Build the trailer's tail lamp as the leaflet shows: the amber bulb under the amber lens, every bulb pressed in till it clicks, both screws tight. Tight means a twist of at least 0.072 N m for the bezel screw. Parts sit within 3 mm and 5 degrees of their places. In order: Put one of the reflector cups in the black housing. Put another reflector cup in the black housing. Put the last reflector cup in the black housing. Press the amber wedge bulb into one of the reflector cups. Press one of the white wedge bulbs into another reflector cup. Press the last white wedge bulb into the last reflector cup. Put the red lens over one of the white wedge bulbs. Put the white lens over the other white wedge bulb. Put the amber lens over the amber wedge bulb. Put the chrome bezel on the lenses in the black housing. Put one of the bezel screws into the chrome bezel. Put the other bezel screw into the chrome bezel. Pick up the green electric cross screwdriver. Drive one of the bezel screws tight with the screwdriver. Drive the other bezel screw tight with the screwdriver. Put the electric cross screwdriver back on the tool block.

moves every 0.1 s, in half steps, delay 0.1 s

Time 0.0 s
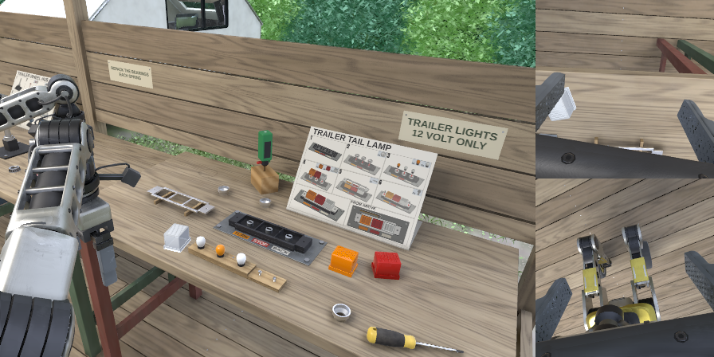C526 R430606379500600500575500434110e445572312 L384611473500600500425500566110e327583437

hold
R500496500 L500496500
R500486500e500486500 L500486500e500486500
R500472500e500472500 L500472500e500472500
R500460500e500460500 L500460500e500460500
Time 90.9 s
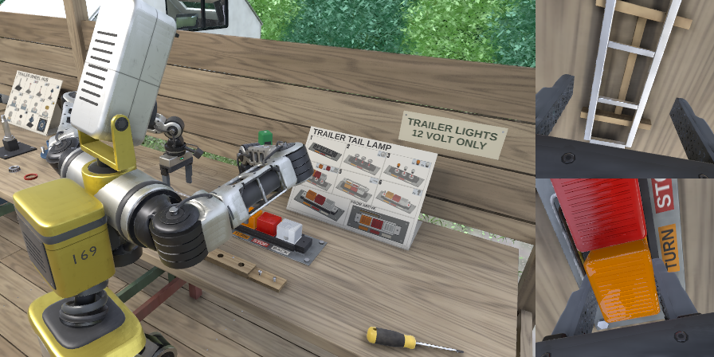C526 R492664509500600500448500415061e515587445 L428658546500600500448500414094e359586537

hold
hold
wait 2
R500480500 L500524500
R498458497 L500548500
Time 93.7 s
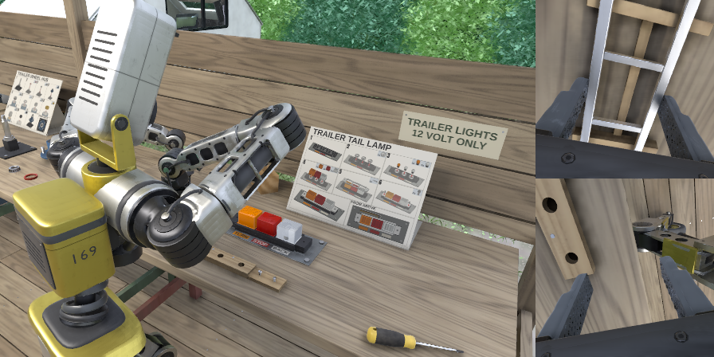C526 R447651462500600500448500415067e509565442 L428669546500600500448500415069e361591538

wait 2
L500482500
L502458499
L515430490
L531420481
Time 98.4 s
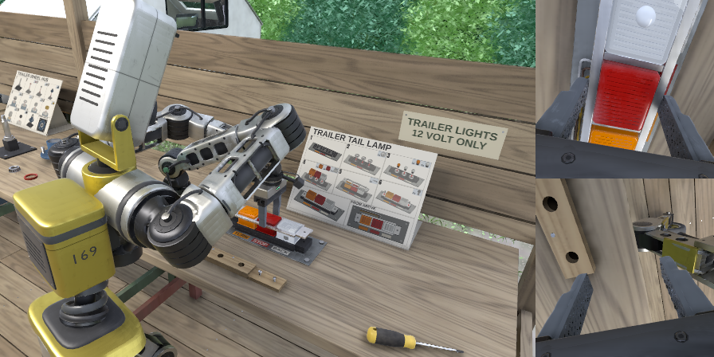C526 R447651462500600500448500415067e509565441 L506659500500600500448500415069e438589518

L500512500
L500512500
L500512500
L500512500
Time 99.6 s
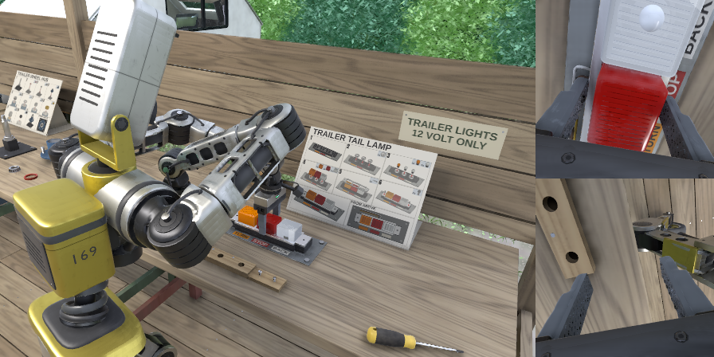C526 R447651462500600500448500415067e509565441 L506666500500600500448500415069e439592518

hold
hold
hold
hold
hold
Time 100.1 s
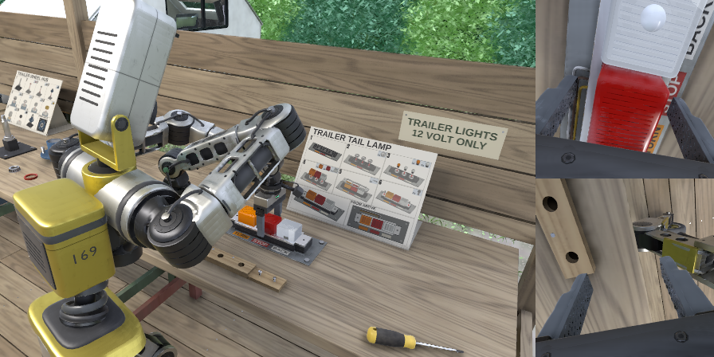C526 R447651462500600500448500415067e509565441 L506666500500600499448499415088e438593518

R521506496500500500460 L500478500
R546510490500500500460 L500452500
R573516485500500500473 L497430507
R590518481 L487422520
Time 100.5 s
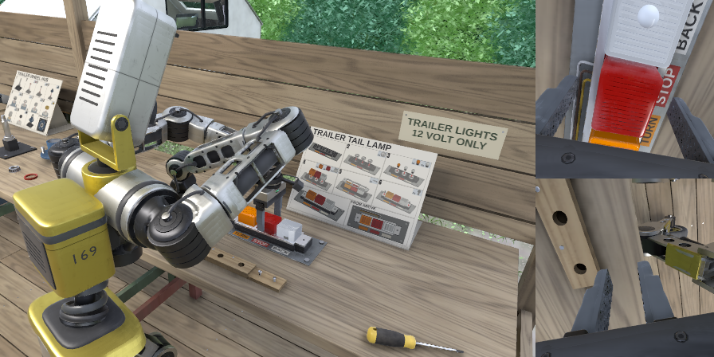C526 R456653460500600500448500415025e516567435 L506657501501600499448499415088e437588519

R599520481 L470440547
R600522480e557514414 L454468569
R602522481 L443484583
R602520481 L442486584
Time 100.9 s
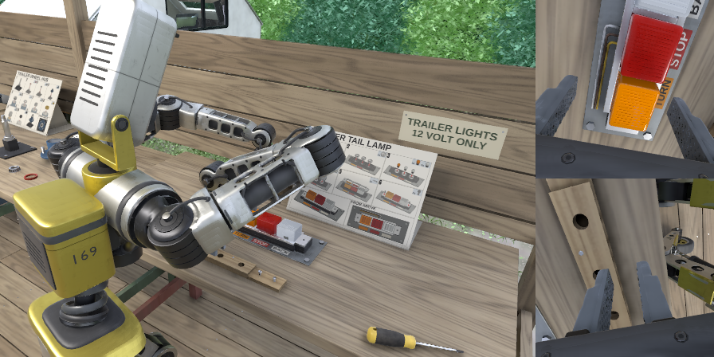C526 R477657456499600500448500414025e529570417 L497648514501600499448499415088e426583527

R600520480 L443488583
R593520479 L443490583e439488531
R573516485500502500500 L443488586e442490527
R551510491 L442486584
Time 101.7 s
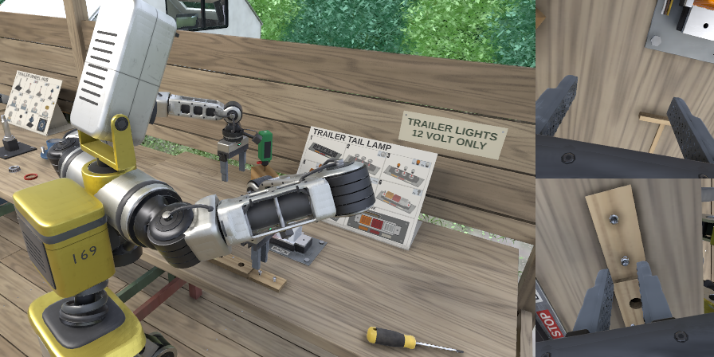C526 R500662452499600500447500415025e536576397 L473643549501600499448499415088e402582538

L445488582
L448488575
L459490559
L472494541
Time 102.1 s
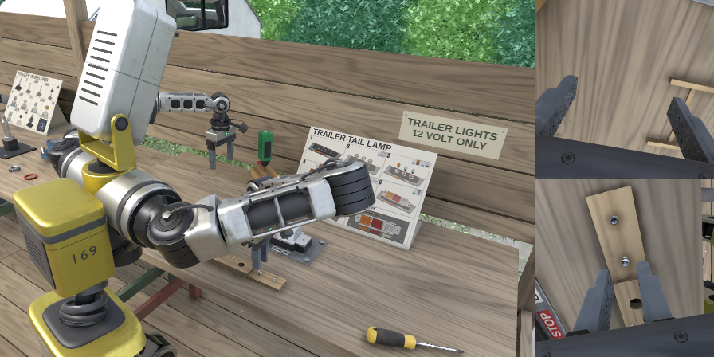C526 R500662452500600500447500415025e536576397 L462641565501600499448499415088e394583540

L486498523
hold
L500500500
hold
hold
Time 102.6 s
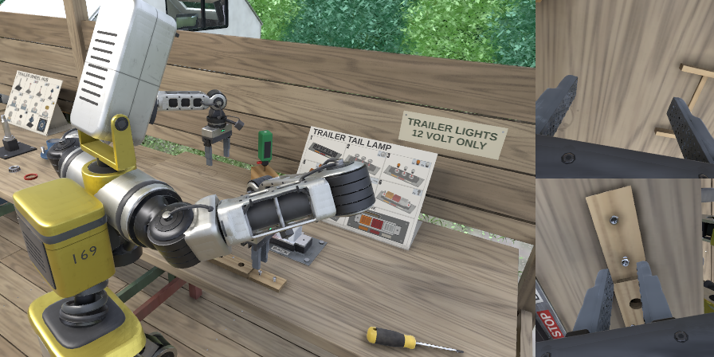C526 R500662452500600500447500415025e536576397 L460640568501600499448499415088e394583540

hold
R500514500
R500528500
R500532500e507528507
R500526500e507530503
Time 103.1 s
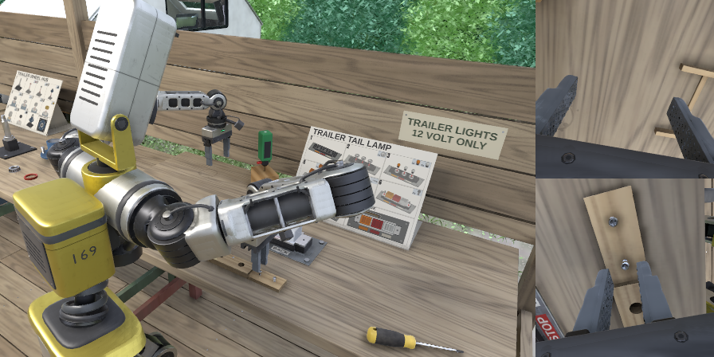C526 R500666452500600500447500415025e537579399 L460640568501600499448499415088e394583540

R502516499e504520500
hold
R500500500
R498500501500500500476
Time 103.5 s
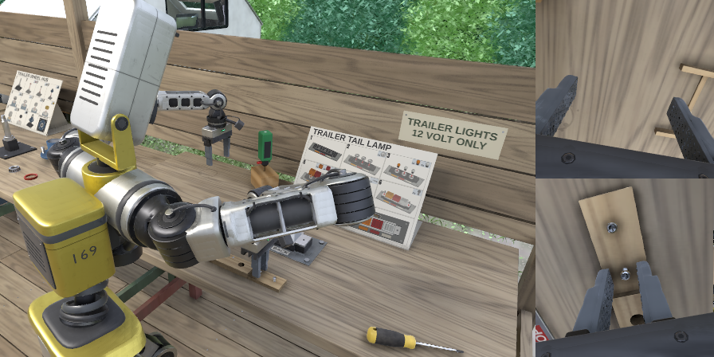C526 R500669452500600500447500415025e537582399 L460640568501600499448499415088e394583540

hold
hold
hold
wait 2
R500476500
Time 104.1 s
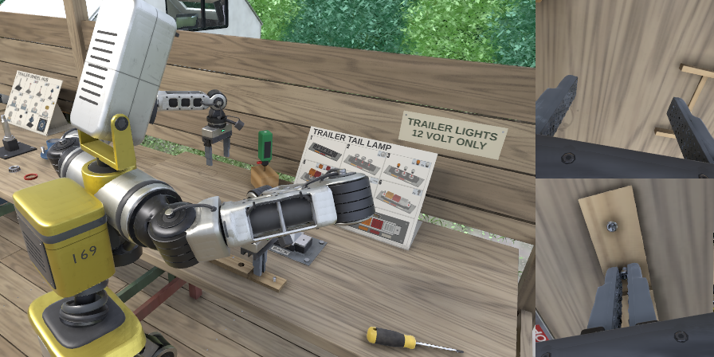C526 R500669452499600500447500415008e537582399 L460640568501600499448499415088e394583540

R499450503
R496426517
R489418535
R481432564
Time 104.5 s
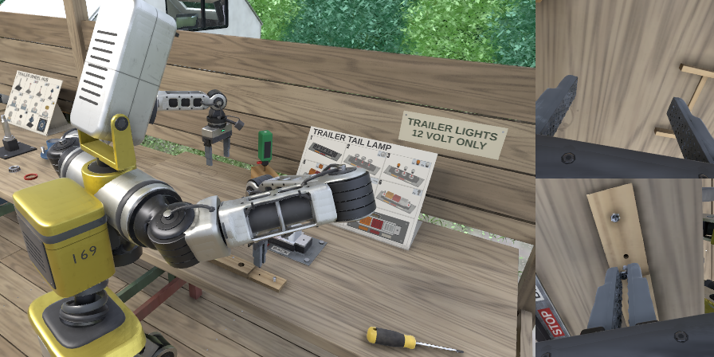C526 R499657454500600500447500415008e536576398 L460640568501600499448499415088e394583540

R475454584e474470580
R472478598e469482597
R470492603502500499500
R469500605
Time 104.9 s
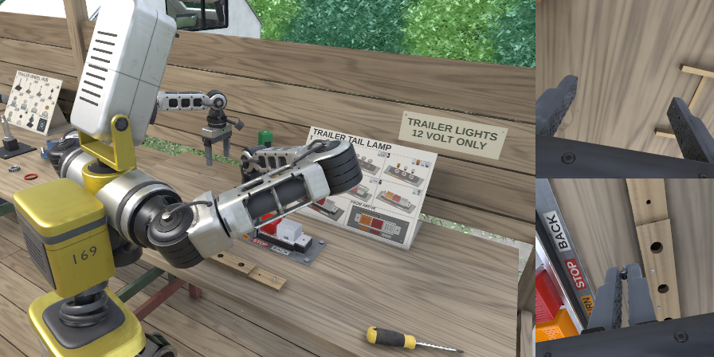C526 R494648472500600499447499415008e529572417 L460640568501600499448499415088e394583540

R468502603
R469502605
R470502603
R470502603
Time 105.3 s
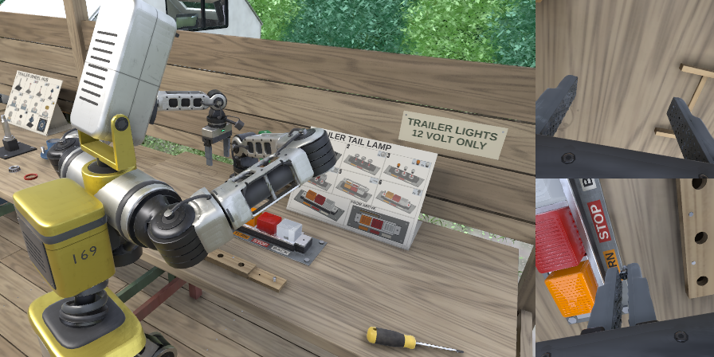C526 R487648494500600499447499415008e520575436 L460640568501600499448499415088e394583540

R471506601
R478520585
R485536563
R493546535
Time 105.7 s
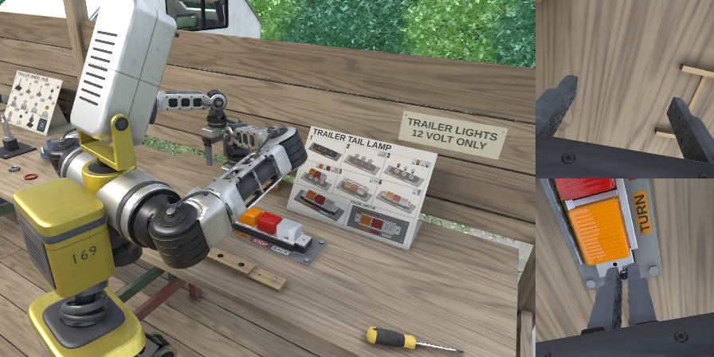C526 R481651514500600499447499415008e508582450 L460640568501600499448499415088e394583540

R499546513
R502530503
R503512501
hold
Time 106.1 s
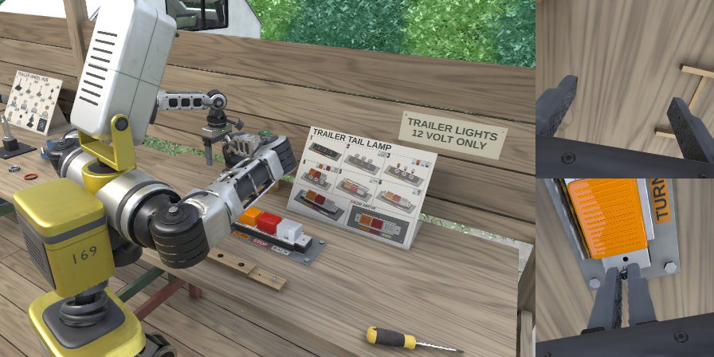C526 R480658517500600500447500415008e507586452 L460640568501600499448499415088e394583540

hold
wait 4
R502500499
hold
hold
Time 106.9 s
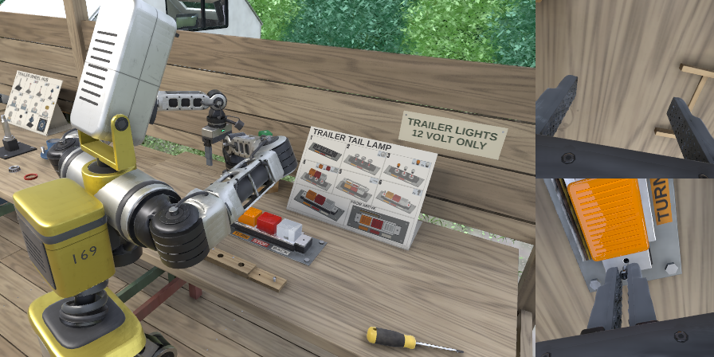C526 R481659517500600500447500415008e507586452 L460640568501600499448499415088e394584540

hold
R499502498
R497506499
R497510499e495496503
R497512499e497500502
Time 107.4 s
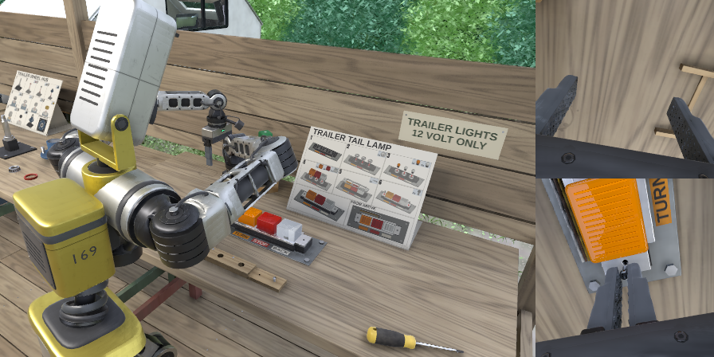C526 R480660516500600500447500415008e507586452 L460640568501600499448499415088e394583540

R497510499e498502501
R497512499
R498512501
R500510500
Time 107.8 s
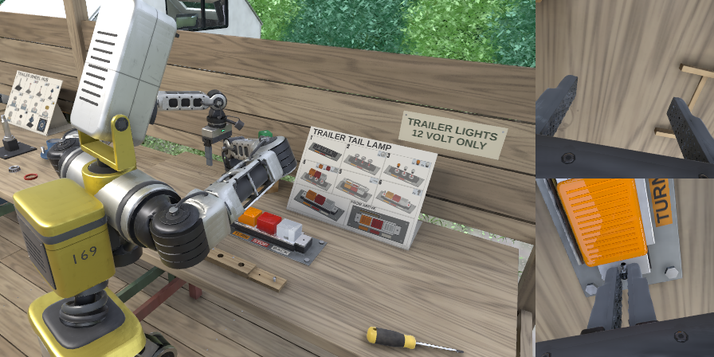C526 R480662516500600500447500415008e506587452 L460640568501600499448499415088e394584540

R502508499
R502510499
R502500499
hold
hold
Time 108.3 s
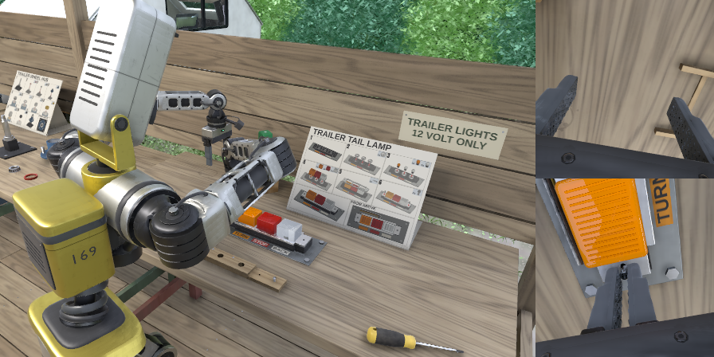C526 R480662516500600500447500415008e507587452 L460640568501600499448499415088e394584540

hold
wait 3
R501498502
hold
R498504501
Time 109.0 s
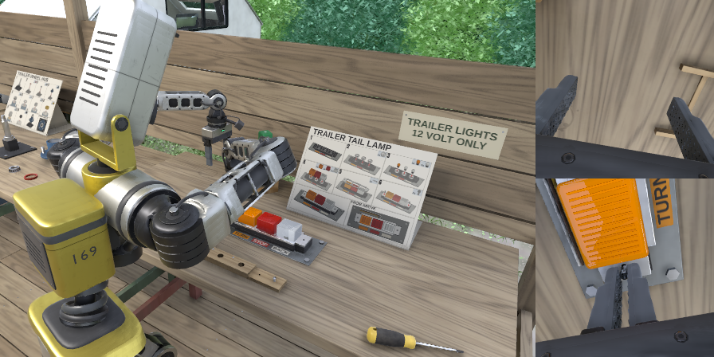C526 R480662516500600500447500415008e507587452 L460640568501600499448499415088e394584540

R500508500
hold
R502506499
R499508498
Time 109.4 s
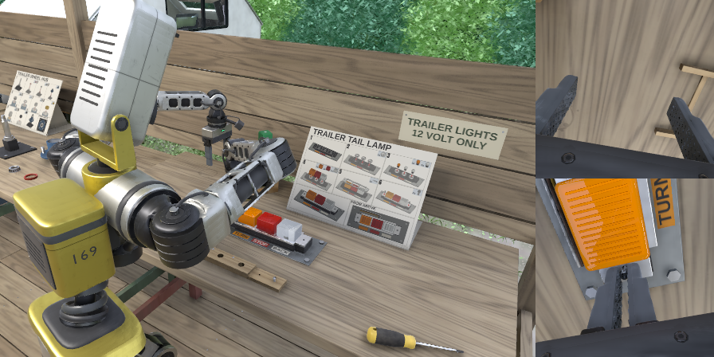C526 R480663516500600500447500415008e507588452 L460640568501600499448499415088e394584540

R499512498
hold
R498504501
hold
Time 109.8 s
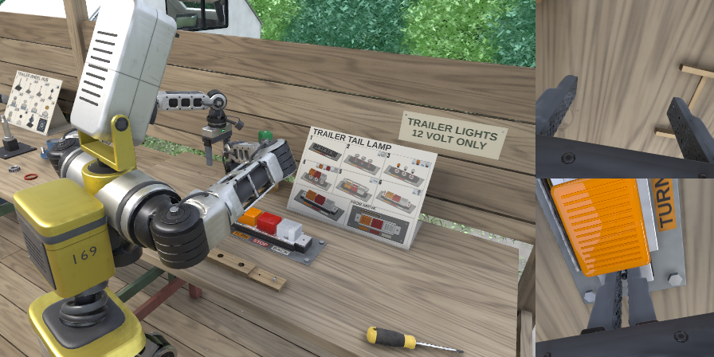C526 R480665516500600500447500415008e507588452 L460640568501600499448499415088e394584540

hold
R498502501500500500511
hold
hold
hold
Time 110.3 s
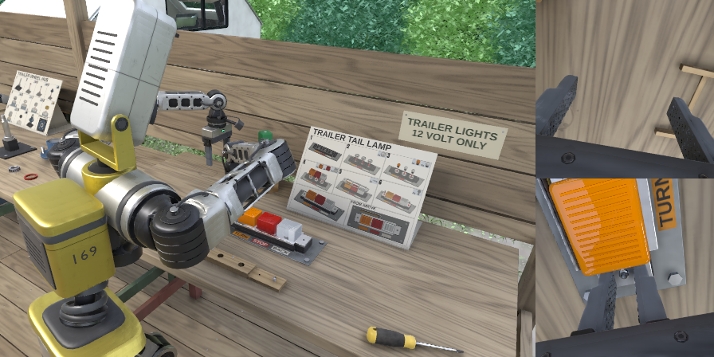C526 R480665516500600500447500415019e506588453 L460640568501600499448499415088e394584540

hold
hold
R501476497
R503452493
R512438471
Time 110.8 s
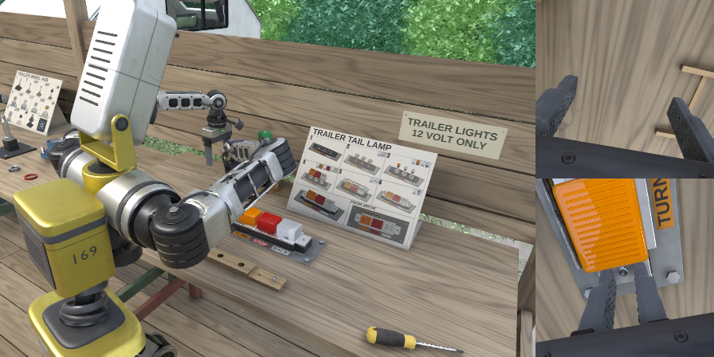C526 R480660516500600500447500415019e507585451 L460640568501600499448499415088e394584540

R525442442500500500505
R535462417
R538486403
R542500398498500501500
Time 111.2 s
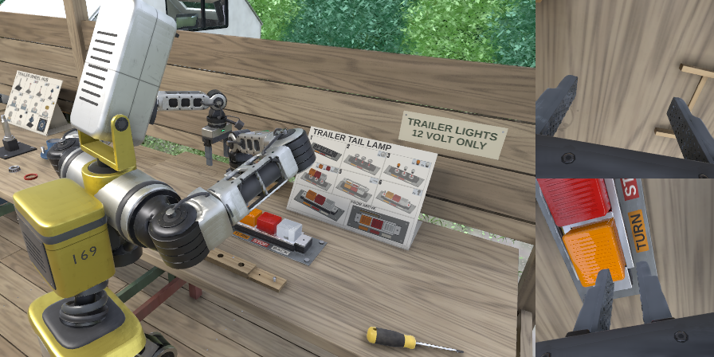C526 R487652500501600501447501415024e519577438 L460640568501600499448499415088e394584540

R542502398e553480415
R543502395e547482409
R541500396e544488404
R541502396e537494401
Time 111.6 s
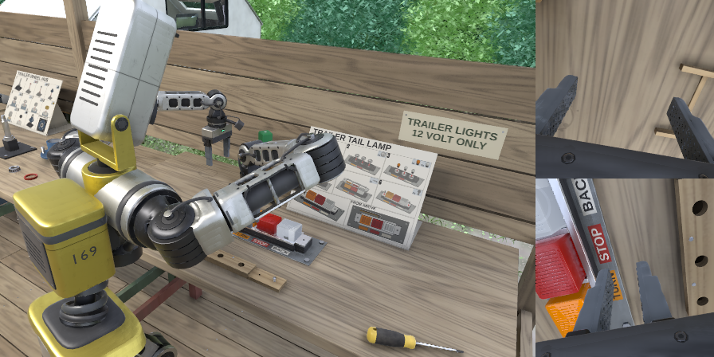C526 R496652478500600501447501415024e530573418 L460640568501600499448499415088e394584540

R542502398
R544502397
R542504398
R539520407
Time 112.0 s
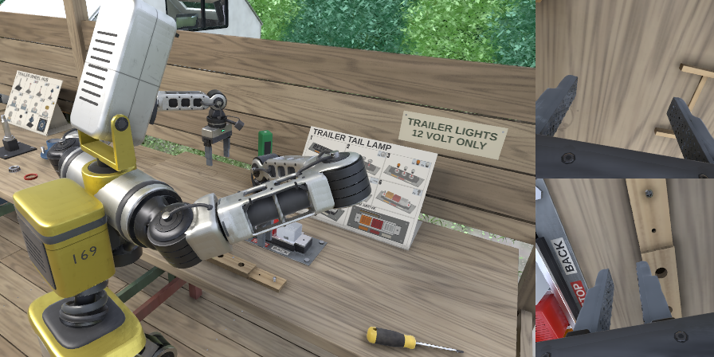C526 R505652456500600501447501415024e535575395 L460640568501600499448499415088e394584540

R531538422
R520548452
R507548481
R502530496
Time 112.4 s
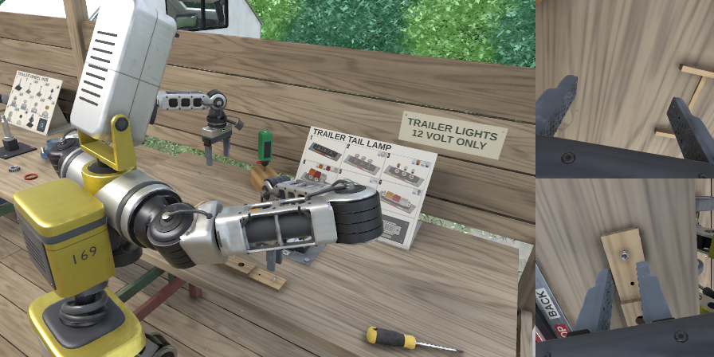C526 R509661446500600500447500415024e537581383 L460640568501600499448499415088e394584540

hold
R500500500
hold
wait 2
R500514500
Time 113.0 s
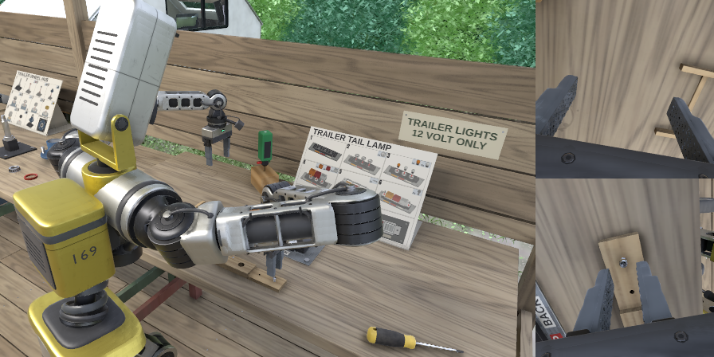C526 R509662445500600500447500415024e537582384 L460640568501600499448499415088e394584540

R503528501
R503532501
R502526499e504520502
R500516500e502518503
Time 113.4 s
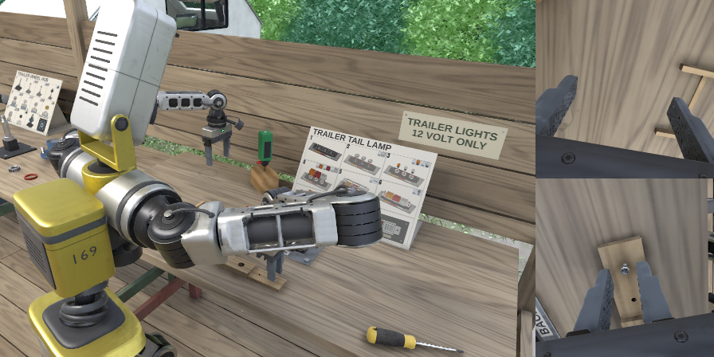C526 R510668445500600500447500415024e538585385 L460640568501600499448499415088e394584540

hold
hold
R500500500500500500476
hold
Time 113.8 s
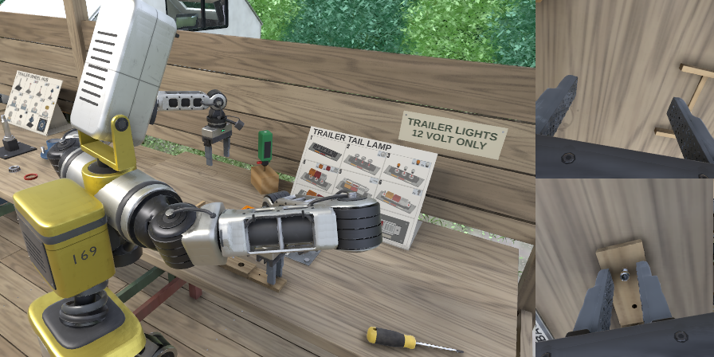C526 R510669446500600500447500415024e538586385 L460640568501600499448499415088e394584540

hold
hold
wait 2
R500478500
R502454503
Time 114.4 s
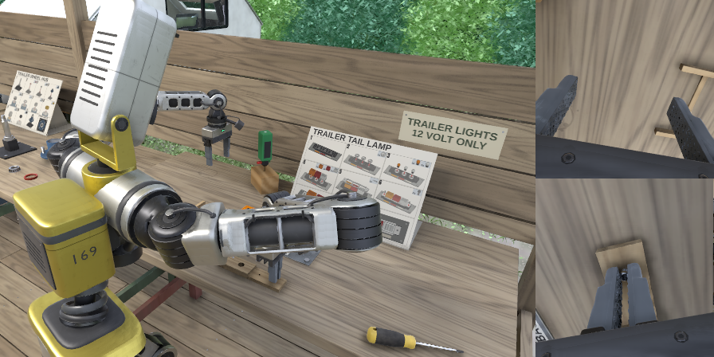C526 R510669445500600500447500415008e538585385 L460640568501600499448499415088e394584540

R511436517
R520432535
R534448559
R543470577e498480558
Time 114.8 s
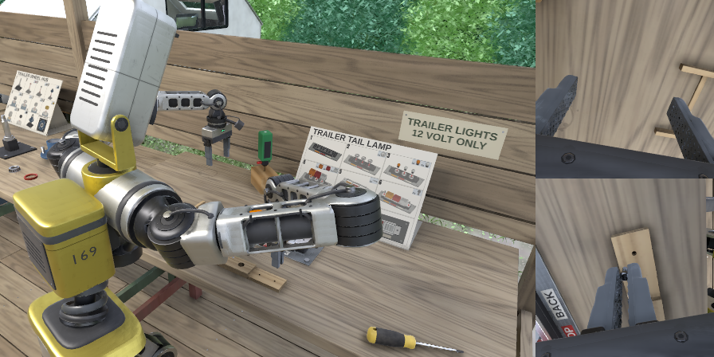C526 R513655451500600500447500415008e537580387 L460640568501600499448499415088e394584540

R549486585e497488570
R550492587e495496571
R550494587e492502571
R550496587
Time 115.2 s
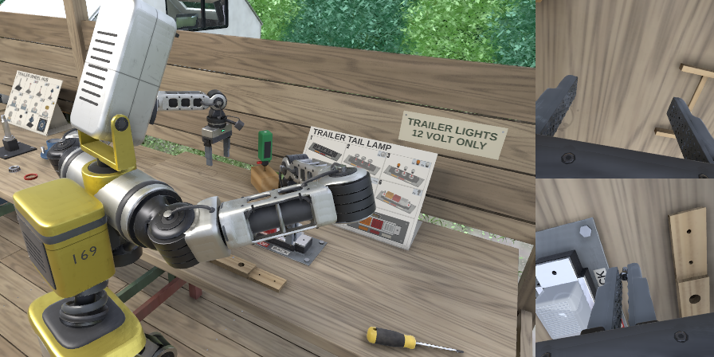C526 R523652469500600499447499415008e536579402 L460640568501600499448499415088e394584540

R543506577
R535520560
R522532536
R510536515
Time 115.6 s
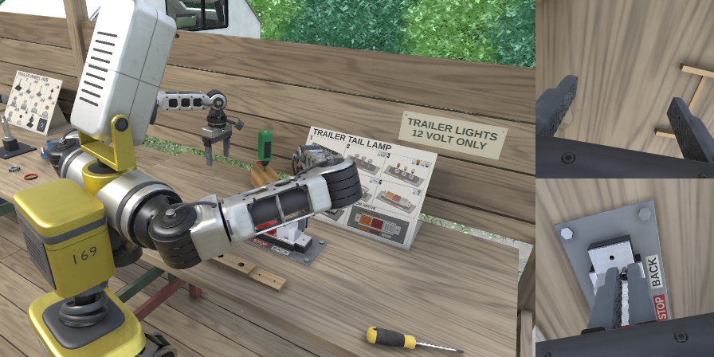C526 R531654484500600499447499415008e534583414 L460640568501600499448499415088e394584540

R504526502
hold
hold
hold
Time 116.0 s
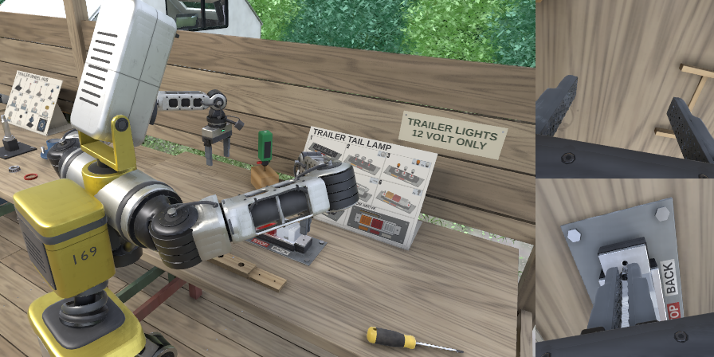C526 R532659484500600500447500415008e534585415 L460640568501600499448499415088e394584540

R500502500
R498506501
R498510501
R498512501
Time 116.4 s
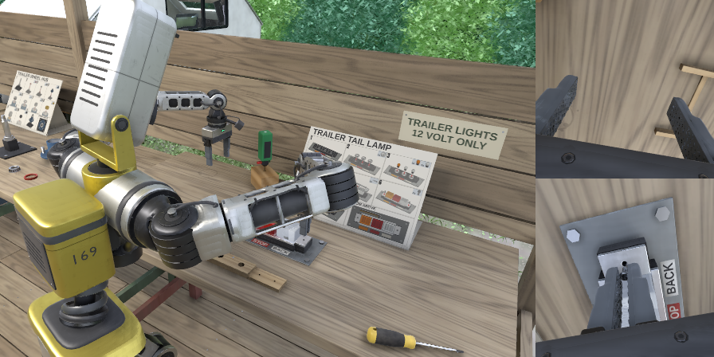C526 R532660485500600500447500415008e534585415 L460640568501600499448499415088e394584540

R498512501
R498512501
R498512501
R500510500
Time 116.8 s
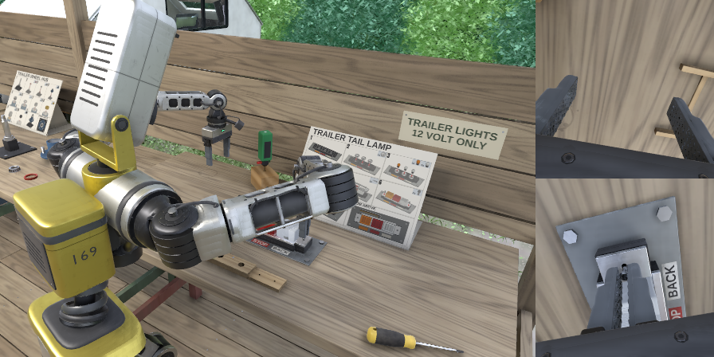C526 R531662485500600500447500415008e534586416 L460640568501600499448499415088e394584540

R500500500
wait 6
R502500499
R503498501
R501500502
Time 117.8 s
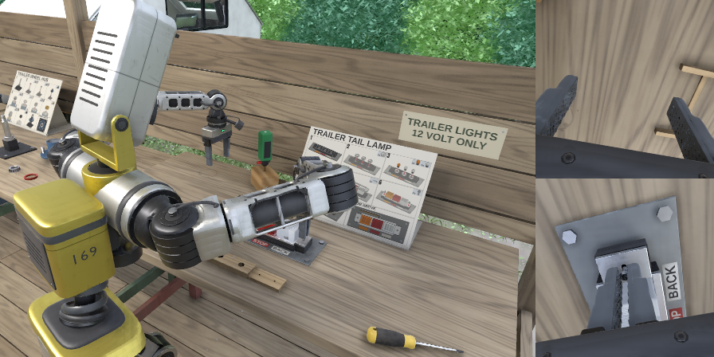C526 R532662485500600500447500415008e534586416 L460640568501600499448499415088e394584540

R498504501
R500508500
hold
R502506499
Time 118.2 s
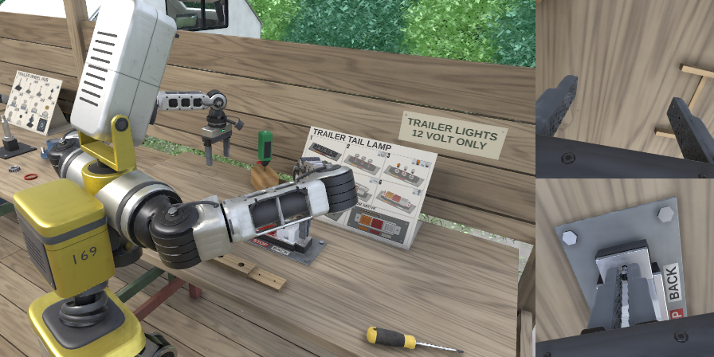C526 R532663485500600500447500415008e534587416 L460640568501600499448499415088e394584540

R500508500
R500512500
R500510500
R500500500
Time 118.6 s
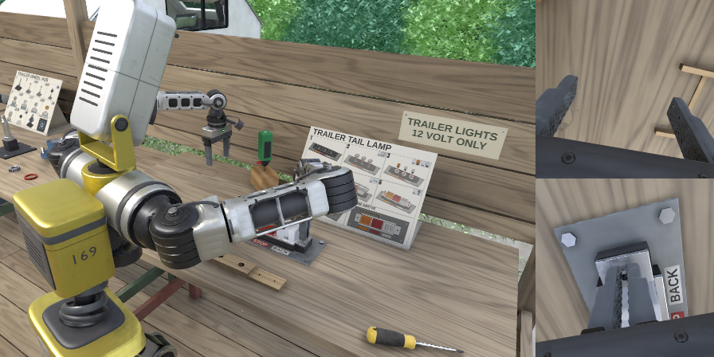C526 R532664485500600500447500415008e534587416 L460640568501600499448499415088e394584540

hold
hold
hold
hold
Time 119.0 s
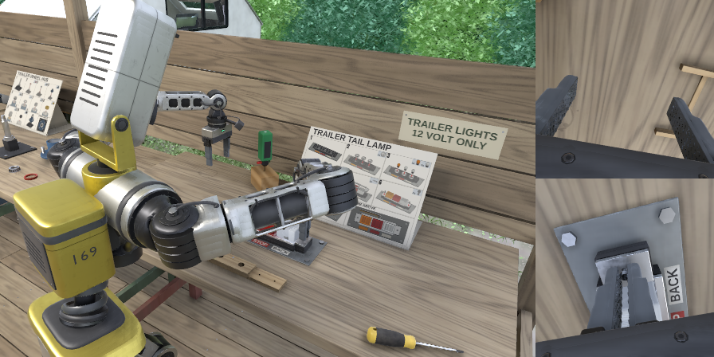C526 R532663485500600500447500415008e534587416 L460640568501600499448499415088e394584540

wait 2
R500498500
hold
R501502502
R501508502
R500512500
hold
R500500500
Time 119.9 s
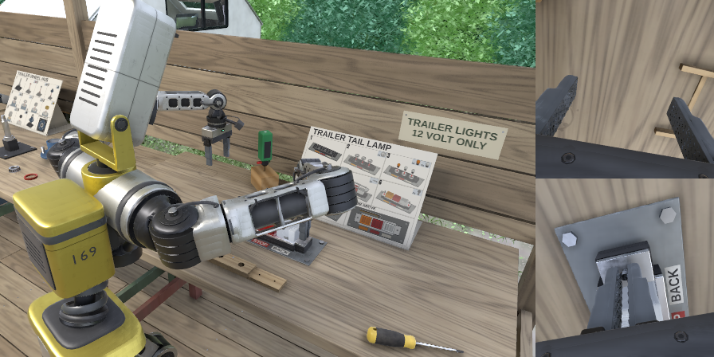C526 R532664485500600500447500415008e534587416 L460640568501600499448499415088e394584540

hold
hold
hold
hold
hold
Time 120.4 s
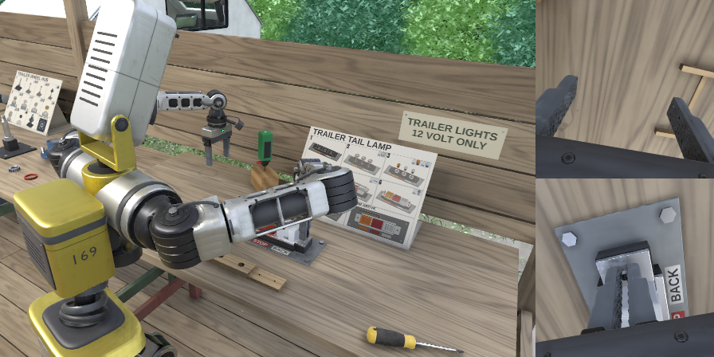C526 R532664485500600500447500415008e534587416 L460640568501600499448499415088e394584540

hold
R498498501
R498500501
R498506501
R498510501
R499512498
R500500500
hold
